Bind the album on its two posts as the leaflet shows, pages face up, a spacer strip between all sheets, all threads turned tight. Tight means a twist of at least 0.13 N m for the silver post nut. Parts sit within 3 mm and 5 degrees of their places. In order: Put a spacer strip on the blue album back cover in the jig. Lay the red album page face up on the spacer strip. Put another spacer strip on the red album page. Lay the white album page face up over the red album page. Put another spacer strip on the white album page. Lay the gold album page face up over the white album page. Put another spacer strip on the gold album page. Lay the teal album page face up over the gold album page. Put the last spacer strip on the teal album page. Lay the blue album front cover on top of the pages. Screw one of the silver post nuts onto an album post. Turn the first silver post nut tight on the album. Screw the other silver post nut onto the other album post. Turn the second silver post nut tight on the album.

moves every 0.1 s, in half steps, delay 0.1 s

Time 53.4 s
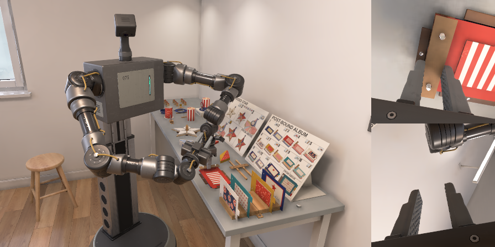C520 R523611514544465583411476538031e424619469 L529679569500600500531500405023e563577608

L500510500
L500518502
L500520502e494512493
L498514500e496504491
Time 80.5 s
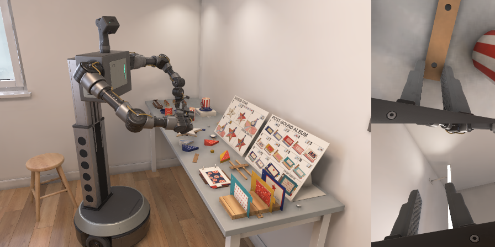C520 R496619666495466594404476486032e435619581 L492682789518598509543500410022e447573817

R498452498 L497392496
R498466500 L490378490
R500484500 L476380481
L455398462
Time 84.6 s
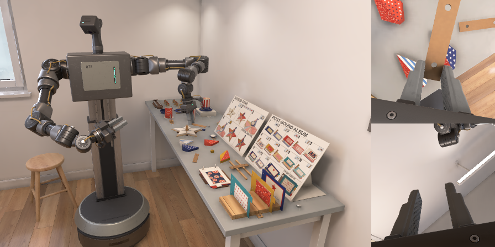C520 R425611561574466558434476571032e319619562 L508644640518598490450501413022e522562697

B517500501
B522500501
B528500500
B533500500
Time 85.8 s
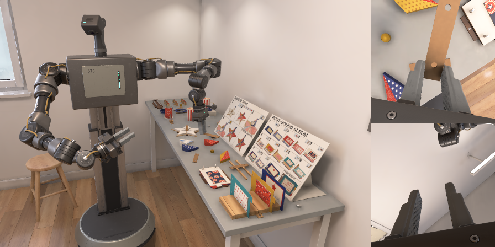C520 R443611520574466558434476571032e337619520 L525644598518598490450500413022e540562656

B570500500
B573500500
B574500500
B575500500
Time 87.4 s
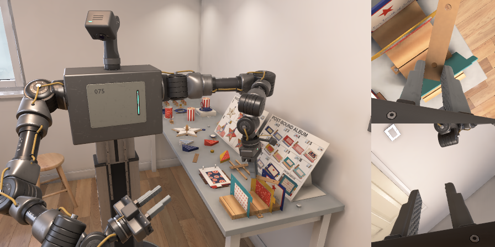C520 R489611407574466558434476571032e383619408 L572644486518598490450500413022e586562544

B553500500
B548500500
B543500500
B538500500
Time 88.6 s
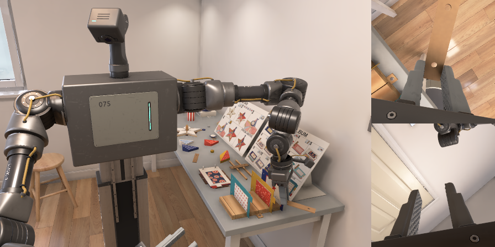C520 R505611368574466558434476571032e399619370 L587644447518598490450501413022e601562505

hold
hold
hold
hold
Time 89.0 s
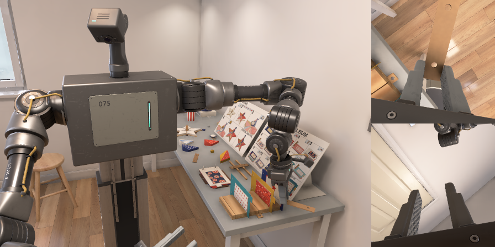C520 R505611369574466558434476571032e398619370 L587644448518598490450500413022e601562505

hold
hold
B500500504
B500500511
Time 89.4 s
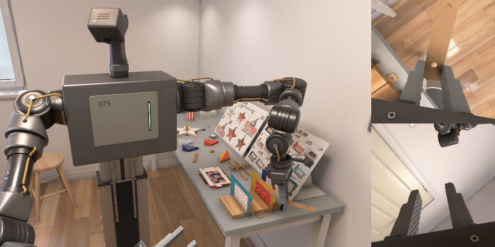C520 R505611369574466558434476571032e398619370 L587644448518598490450500413022e601562505

B500500519
B500500527
L501500504 B500500535
R502500502 B500500543
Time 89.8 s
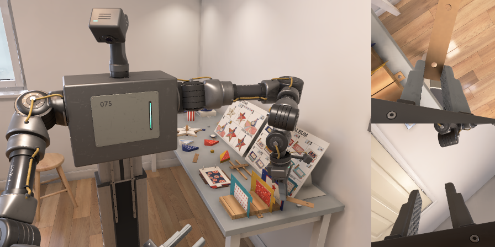C520 R510611372571466561430476567032e404619368 L589644455518598491455501411022e600562513

R502500502 B500500550
L500500502 B500500555
B500500562
R500498502 B500500568
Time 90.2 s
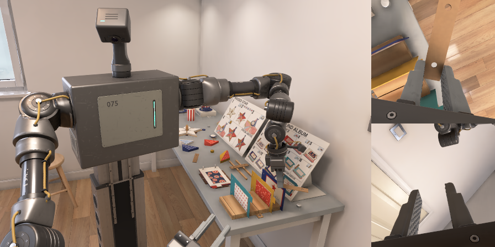C520 R526611383562466570422476557032e421619364 L592644476519598494467500405022e595562535

B500500573
B500500577
R500500502 L498500502 B500500580
B500500583
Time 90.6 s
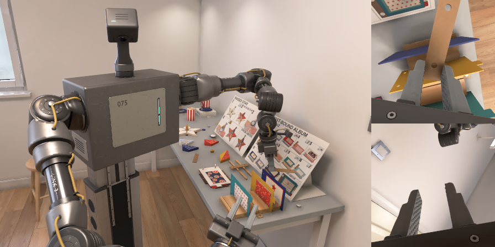C520 R546611403546466582412476540032e447619363 L591644508520598498488500401022e582562566

B500500585
B500500587
B500500589
B500500587
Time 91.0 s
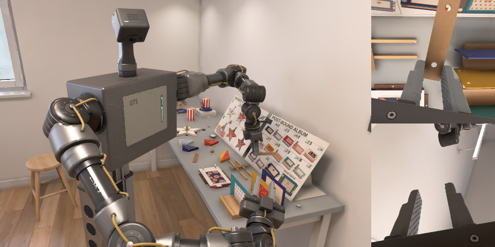C520 R563611431525466591404476517032e478619369 L582644544520598503512500401022e558562599

B500500585
L500498500 B500500585
B500500582
B500500579
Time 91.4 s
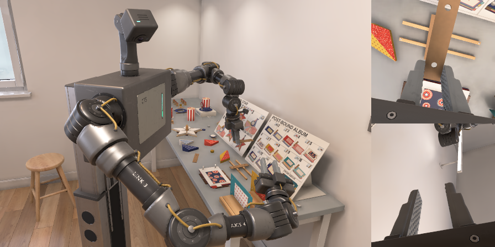C520 R573611464501466594403476493032e506619382 L563644578519598508536500407022e527562625

B500500575
B500500570
B500500565
B500500559
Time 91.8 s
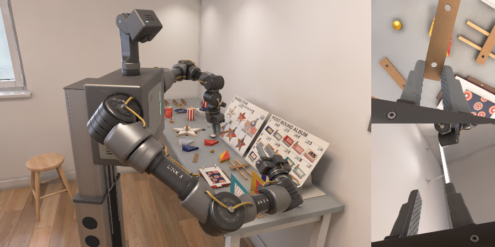C520 R575611494481466592407476472032e528619399 L541644603517598512556500417022e494562640

R499500496 B500500554
L502500498 B500500546
B500500539
B500500532
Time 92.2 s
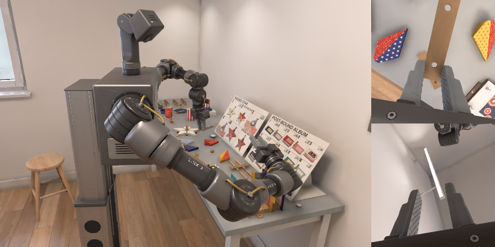C520 R572611515467466588413476457032e540619413 L521644617515598514568500427022e470562647

B500500525
R502500498 B500500516
R501500496 L502498498 B500500508
hold
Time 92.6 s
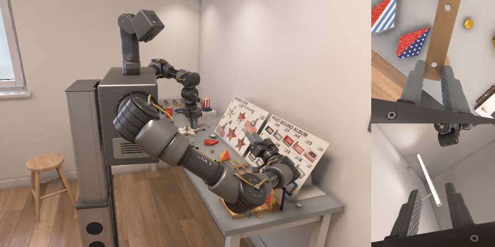C520 R570611525460466585416476451032e546619421 L511644623514598515574500432022e458562649

hold
hold
L500500500
hold
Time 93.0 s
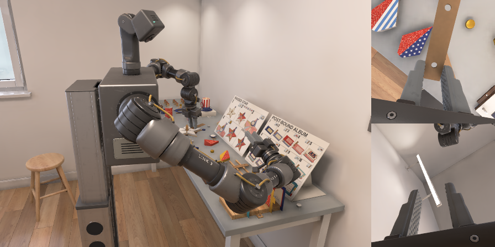C520 R570611525460466585417476450032e546619421 L511644623513598515574500433022e458562649

hold
hold
L509506482500504500500
L521516461500508500500e549488492
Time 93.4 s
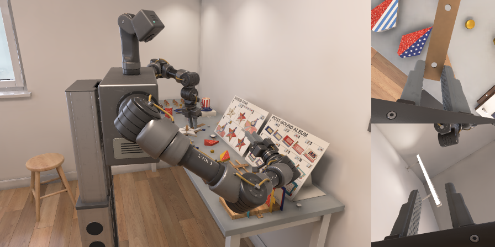C520 R570611525460466585417476451032e546619421 L511644623513598515574500433022e458562649

L537528431500516500500e592486481
L553536410500522500500
L560542394500526500500
L563544389500526500500
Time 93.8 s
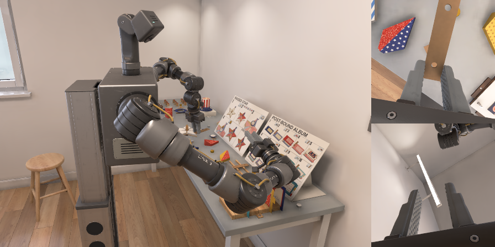C520 R570611525460466585417476451032e546619421 L517649611515598514567501426022e474560645

L560544384498526498500
L553542381498526498500
L545542381500526498500e619530412
L538544378500528500500e613530405
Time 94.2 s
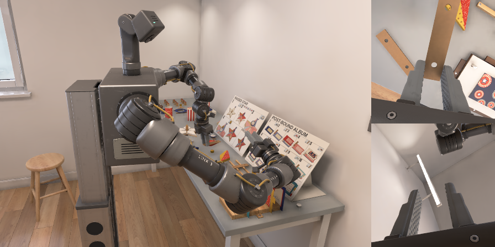C520 R570611525460466585417476451032e546619421 L529658589517598511553500415022e500565633

L529550384500526500500e595540407
L521554396500524498500e574550413
L511552424500520498500
L507540456498514498500
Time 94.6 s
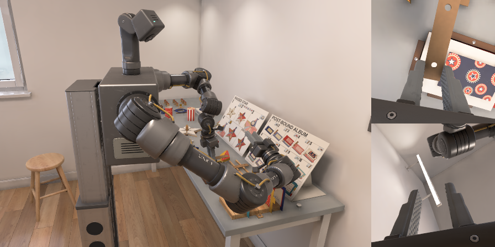C520 R570611525460465585417476451032e546619421 L535667566519598508537501407022e520572614

L502524481498508500500
hold
hold
L500500500
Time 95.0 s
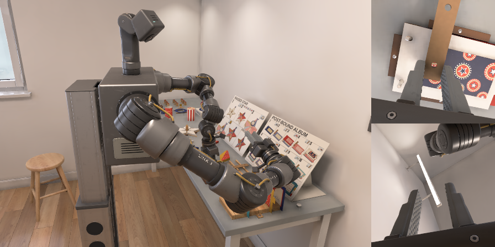C520 R570611525460466585417476451032e546619421 L536673560520598506531500405022e523578610

hold
L495500503
L483500508
L466502515
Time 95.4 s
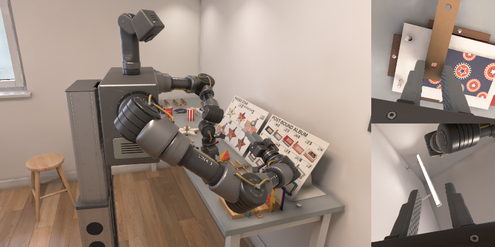C520 R570611525460466585417476451032e546619421 L536673560520598506531500405022e522578610

L451504520
L444504524
L445506521
L460508516
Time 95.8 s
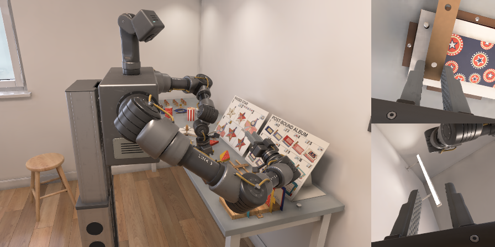C520 R570611525460466585417476451032e546619421 L528674564520598506531500405022e519579614

L478510511
L491512504
L498514500
L500516500
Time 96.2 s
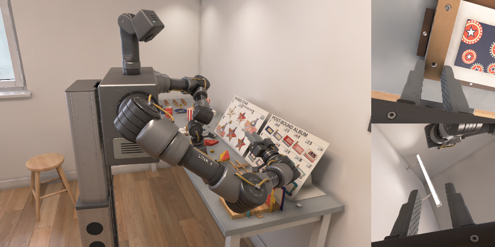C520 R570611525460466585417476451032e546619421 L522676566520598506531500405022e516581616

L500514500
L500510500
hold
hold
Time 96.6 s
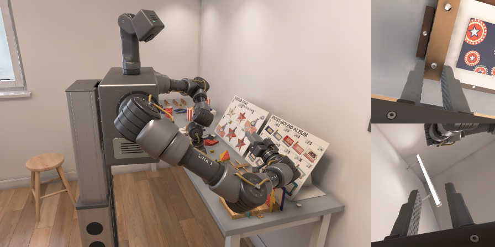C520 R570611525460466585417476451032e546619421 L522678566519598506531500405022e516584617

hold
L500506500
L498512500
L498514500
L498510500
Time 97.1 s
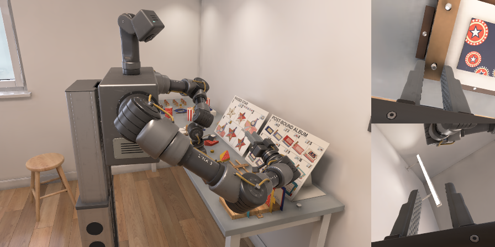C520 R570611525460466585417476451032e546619421 L522680566519598507531500405022e515585617

L500506500
hold
hold
hold
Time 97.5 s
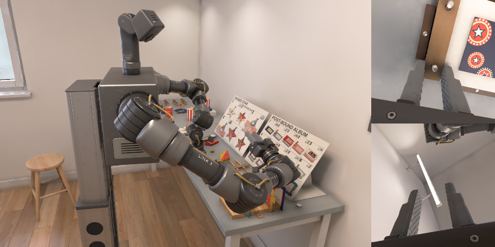C520 R570611525460466585417476451032e546619421 L522681566520598506531500405022e515586617

L500500500502500500510
L500500500502500500509
hold
hold
R488500502500502498500 L500492500
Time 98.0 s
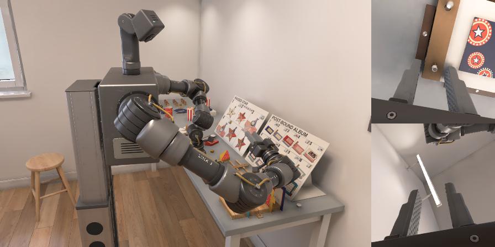C520 R570611525460466585417476451032e546619421 L522681566520598507531501405032e515586616

R471498506501508494500 L500478498e510480498
R441502512503518487500 L505452493498510500500e514452497
R409506515506528478500 L513422483498524502500e518430496
R387514515508538478500 L525400472501540506500e523414491
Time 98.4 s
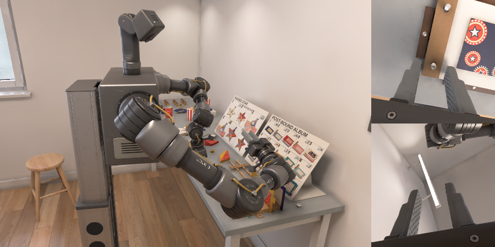C520 R565611526463467587413480455032e542624418 L523677566520598506529500404031e517582616

R380522510510544480500 L537392460502554508500e529392480
R380534502512548487500 L550406447502562510500e532394465
R386542491511552496500 L568432433502566510500e535420452
R401554477509556506500 L582460420502566510500e540456439
